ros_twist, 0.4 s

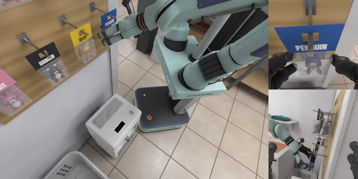R 377 -142 1424, 55 83 -7, 83 -55 8, 152, tips 0 -92 177, 15 90 178, -15 90 178. L 521 59 1197, 56 -56 -61, -70 -71 0, 71, tips 0 47 176, 15 -47 178, -15 -47 178. Camera 540 574 1553, -17 -52 -84, -98 15 11

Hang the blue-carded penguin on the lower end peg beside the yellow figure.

right_twist: {linear: {x: 0.000, y: 0.000, z: 0.000}, angular: {x: 0.00, y: 0.00, z: 0.00}}
right_gripper: {position: 0.152}
right_thumb: {thumb_x: 0.000, thumb_y: 0.000, thumb_z: 0.000}
right_index: {index_x: 0.000, index_y: 0.000, index_z: 0.000}
right_middle: {middle_x: 0.000, middle_y: 0.000, middle_z: 0.000}
left_twist: {linear: {x: -0.009, y: 0.008, z: 0.000}, angular: {x: 0.00, y: 0.00, z: 0.00}}
left_gripper: {position: 0.080}
left_thumb: {thumb_x: 0.000, thumb_y: 0.009, thumb_z: 0.000}
left_index: {index_x: 0.000, index_y: -0.004, index_z: 0.000}
left_middle: {middle_x: 0.000, middle_y: -0.002, middle_z: 0.000}
